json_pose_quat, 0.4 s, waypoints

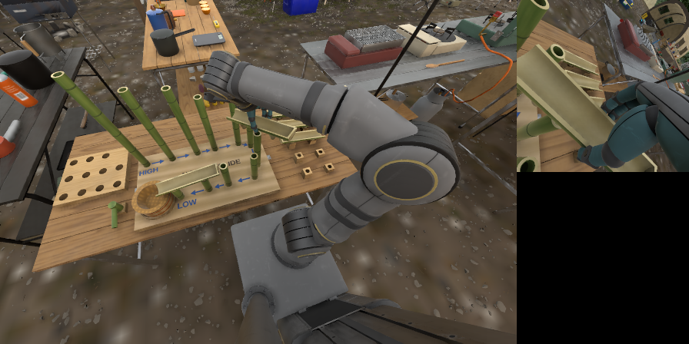R 377 16 287, -11 -9 -99, 64 -77 0, 40, tips 12 11 104, 17 63 105, 3 64 105. Base. Head -17 59. Camera 4 139 653, 50 -15 -85, -29 -96 0
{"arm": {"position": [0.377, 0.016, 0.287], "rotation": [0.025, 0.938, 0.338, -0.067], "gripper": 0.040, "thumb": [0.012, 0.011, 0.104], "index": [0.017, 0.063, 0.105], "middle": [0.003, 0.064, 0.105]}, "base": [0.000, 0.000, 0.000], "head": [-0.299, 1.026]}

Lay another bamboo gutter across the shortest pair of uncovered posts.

{"arm": {"position": [0.359, 0.073, 0.264], "rotation": [0.039, 0.823, 0.564, -0.060], "gripper": 0.025, "thumb": [0.014, 0.028, 0.101], "index": [0.017, 0.052, 0.103], "middle": [0.003, 0.056, 0.103]}, "head": [-0.296, 1.027]}
